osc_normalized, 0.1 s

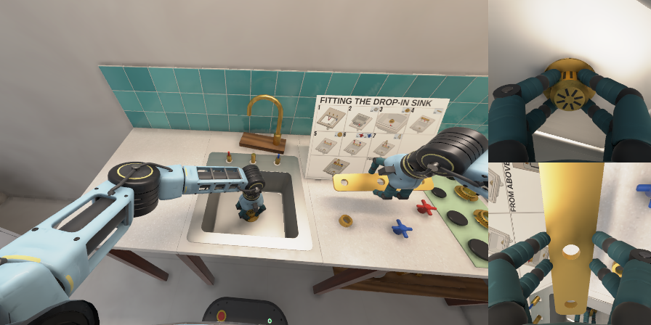R 466 -371 1015, 38 -13 -91, -92 -6 -38, 44, tips 18 -28 130, 19 32 131, -19 32 131, -19 -29 130. L 457 4 777, 0 0 -100, 41 -91 0, 17, tips 19 16 130, 19 -17 130, -19 -18 130, -19 18 130. Base. Head 4 49. Camera 131 4 1444, 66 5 -75, 8 -100 0

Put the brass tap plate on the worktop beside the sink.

[0.000, 0.000, 0.000, 0.000, 0.000, 0.000, 0.48, 0.000, 0.000, 0.000, 0.000, 0.000, 0.000, 0.000, 0.000, 0.000, 0.000, 0.000, 0.000, 0.000, 0.000, 0.000, 0.002, 0.009, -0.330, 0.96, 0.000, 0.000, 0.000, 0.000, 0.000, 0.000, 0.000, 0.000, 0.000, 0.000, 0.000, 0.000, 0.000, 0.000, 0.000, 0.000, 0.000]
